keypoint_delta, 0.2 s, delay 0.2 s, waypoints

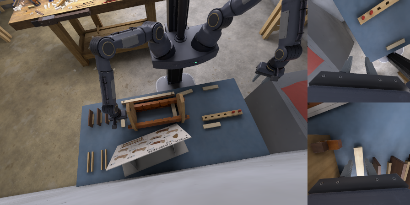R -315 920 299, 0 100 0, -99 0 -15, 38. L 536 755 458, 0 100 0, -89 0 45, 38. Base. Camera 947, -9 90 42, 99 10 0

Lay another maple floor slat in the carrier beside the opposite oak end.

R499513500501499499500499500 L501500500499500500499500500 B500501500
